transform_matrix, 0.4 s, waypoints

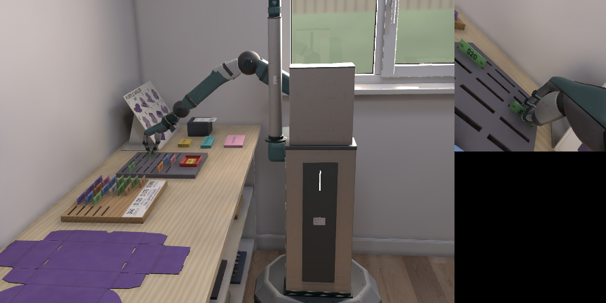R 60 733 45, 1 18 -98, 1 98 18, 0, tips 15 38 125, 24 53 126, 7 53 126. Base. Camera -1943 96 698, 94 14 -31, 13 -99 -4
matrix: -1.000 0.015 0.008 0.060 0.016 0.984 0.176 0.733 -0.005 0.176 -0.984 0.045; gripper: 0.000; thumb: 0.015 0.038 0.125; index: 0.024 0.053 0.126; middle: 0.007 0.053 0.126
base: 0.000 0.000 0.000

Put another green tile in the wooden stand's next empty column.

matrix: -1.000 0.015 0.007 0.060 0.016 0.984 0.176 0.733 -0.005 0.176 -0.984 0.054; thumb: 0.016 0.046 0.122; index: 0.023 0.050 0.124; middle: 0.006 0.050 0.124
